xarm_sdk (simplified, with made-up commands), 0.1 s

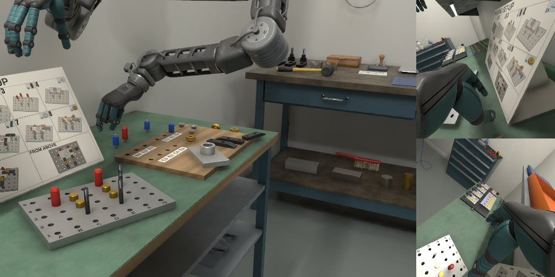R 635 -48 371, 0 0 -100, 100 0 0, 96, tips 15 -12 123, 21 106 124, 4 106 125, -13 107 122. L 340 -131 112, 15 -28 -95, -97 11 -19, 19, tips 15 -23 124, 16 -71 125, 6 -43 74, -10 -40 66. Base. Camera 1303 565 471, -88 -35 -32, -38 93 1
right.set_servo_cartesian([634.5, -47.7, 370.7, -180.0, 0.0, 90.0])
right.set_gripper_position(850)
right.move_thumb(14.9, -12.0, 123.1)
right.move_index(21.1, 105.7, 124.2)
right.move_middle(4.0, 106.3, 125.3)
right.move_ring(-12.5, 106.7, 121.6)
left.set_servo_cartesian([339.8, -130.7, 112.4, -168.5, -15.0, -99.6])
left.set_gripper_position(172)
left.move_thumb(15.4, -22.8, 123.9)
left.move_index(15.5, -71.2, 125.4)
left.move_middle(6.2, -43.3, 74.0)
left.move_ring(-10.0, -40.4, 65.8)
base.move(0.0, 0.0, 0.0)

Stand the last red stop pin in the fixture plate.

right.set_servo_cartesian([634.4, -47.6, 370.5, -180.0, 0.0, 90.0])
left.set_servo_cartesian([285.6, -148.2, 118.0, -170.8, -10.0, -107.1])
left.move_thumb(15.5, -22.6, 123.9)
left.move_index(15.5, -71.1, 125.4)
left.move_middle(6.2, -43.4, 74.2)
left.move_ring(-10.0, -40.4, 65.9)
